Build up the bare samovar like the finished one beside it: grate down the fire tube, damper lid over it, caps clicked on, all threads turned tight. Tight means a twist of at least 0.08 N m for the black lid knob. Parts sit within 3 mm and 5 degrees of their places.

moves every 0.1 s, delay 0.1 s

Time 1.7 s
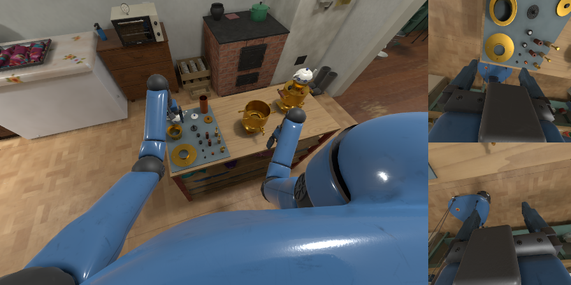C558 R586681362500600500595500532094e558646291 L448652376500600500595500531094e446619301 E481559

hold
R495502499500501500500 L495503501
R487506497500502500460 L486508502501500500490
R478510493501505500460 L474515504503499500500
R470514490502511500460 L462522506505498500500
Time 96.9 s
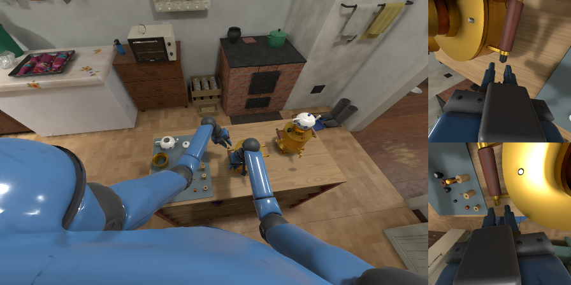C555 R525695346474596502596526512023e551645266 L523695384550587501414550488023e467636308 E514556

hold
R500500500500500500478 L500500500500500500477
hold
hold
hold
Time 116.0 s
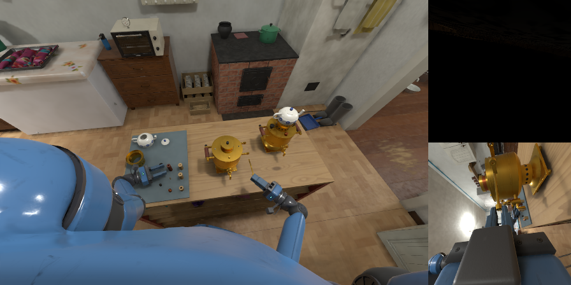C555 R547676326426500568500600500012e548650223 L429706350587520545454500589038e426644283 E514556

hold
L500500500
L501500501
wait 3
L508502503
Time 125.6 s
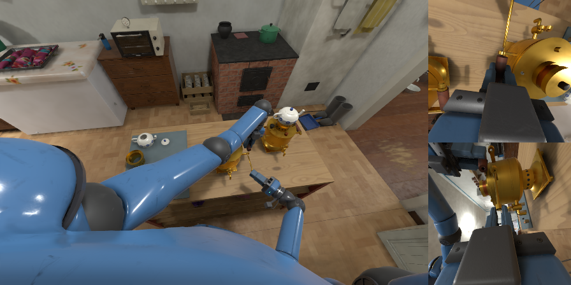C555 R546676332426500568500600500012e551650227 L545672367486596476402482488020e502607320 E514556

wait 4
R501499500
hold
hold
hold
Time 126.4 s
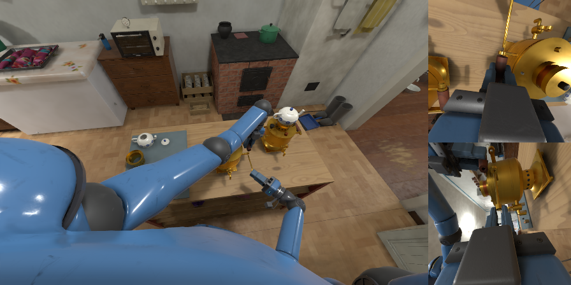C555 R547676332426500568500600500012e551650227 L545672367486596476402482488020e502607320 E514556

L499500500505501501500
L498501501509501501500
L499503500
L499504499503500500500
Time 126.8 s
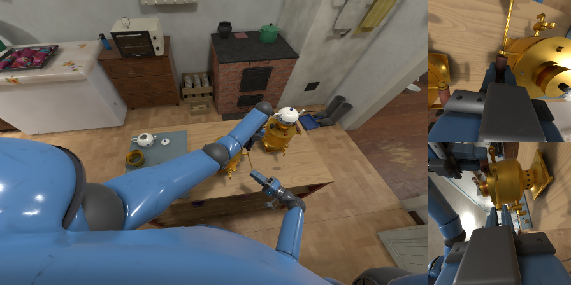C555 R547676332426500568500600500012e551650227 L545673367485598484402483487020e501612317 E514556

L499503499
L500502498
R500500500 L500501499499500500500
L499502499498500500500
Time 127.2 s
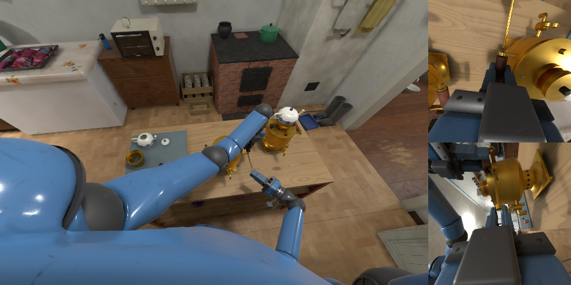C555 R547676332426500568500600500012e551650227 L545674366485598486402483487020e500614316 E514556

L499502500498500500500
hold
hold
hold
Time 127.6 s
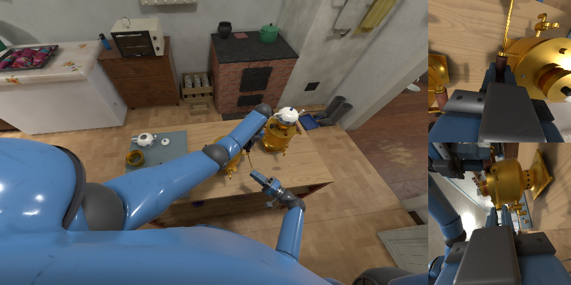C555 R547676332426500568500600500012e551650227 L544675367485597484402482487020e500613317 E514556

L500503500498499500500
L499505500496499499500
L499506500495499499500
L499506500496499499500
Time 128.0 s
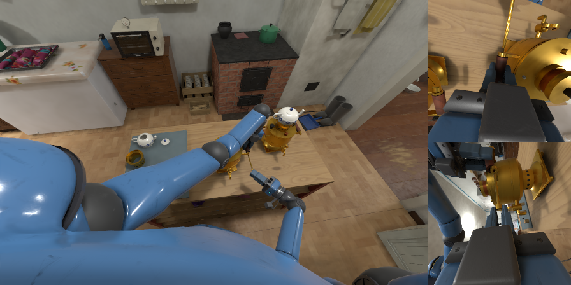C555 R547676332426500568500600500012e551650227 L544677367485597479402483487020e501611318 E514556

L499504500
L499503500
hold
hold
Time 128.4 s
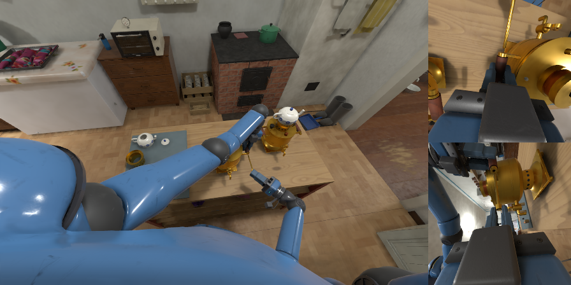C555 R547676332426500568500600500012e551650227 L544679367486596477402483487020e501608320 E514556

hold
R500500501
R500500503500501500500
R499499506
R498499509
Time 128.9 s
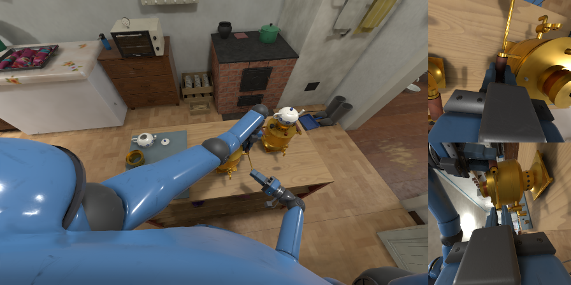C555 R547676333427500568500600500012e551650227 L544679367486596477402483487020e501608320 E514556

R499500510
R499500508
R499499505
hold
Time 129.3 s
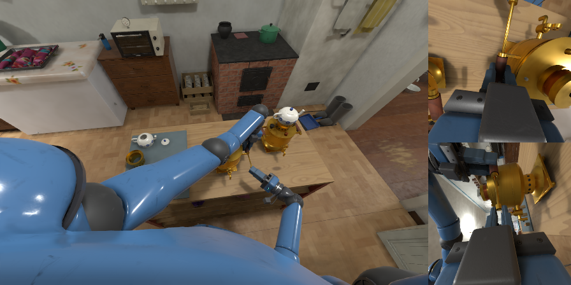C555 R546676336427500568500600500012e553651230 L544679367486596477402483487020e501608320 E514556

hold
R500500499
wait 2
R500500501
R500500503
R499499508
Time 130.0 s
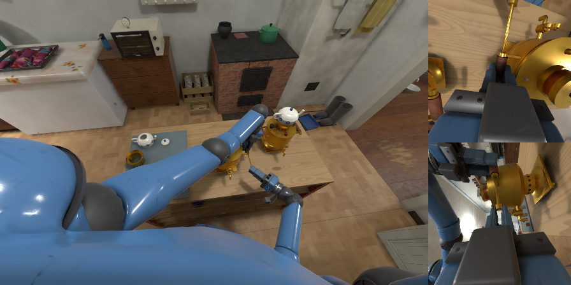C555 R546676337427500568500600500012e553651230 L544679367486596477402483487020e501608320 E514556

R498499512
R497499518
R497500523
R497500525
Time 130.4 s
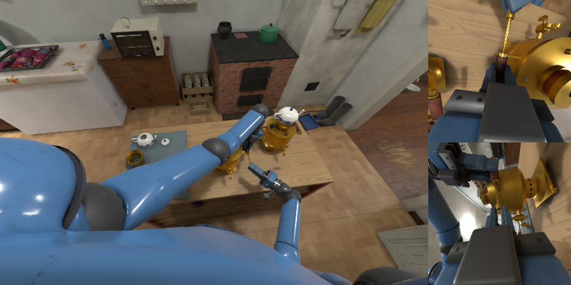C555 R545676342427500568500600500013e555651234 L544678367486596477402483487020e501608320 E514556

R497500525
R497499520
R498499513
R499500506
